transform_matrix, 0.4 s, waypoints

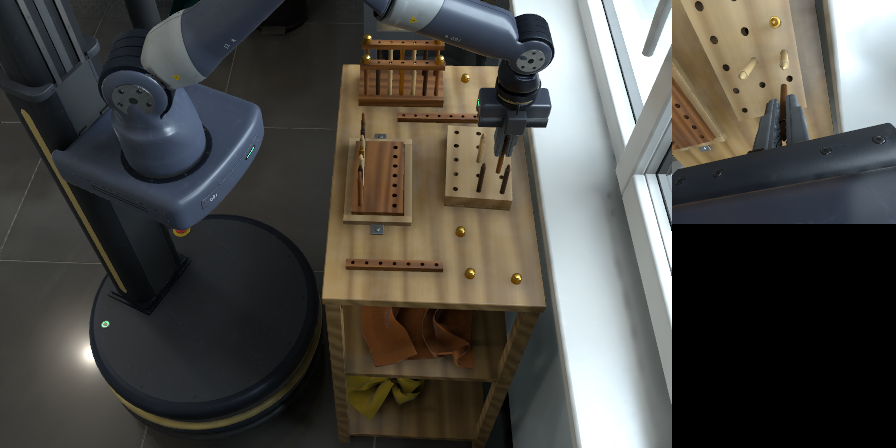R 600 261 111, 0 0 -100, 91 41 0, 8. Base. Camera 749 -577 992, -31 51 -80, 88 47 -4
matrix: -0.415 0.910 0.003 0.600 0.910 0.415 -0.004 0.261 -0.005 0.001 -1.000 0.111; gripper: 0.008
base: 0.000 0.000 0.000

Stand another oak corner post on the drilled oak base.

matrix: -0.414 0.910 0.001 0.489 0.910 0.414 -0.005 0.158 -0.005 -0.001 -1.000 0.117; gripper: 0.000
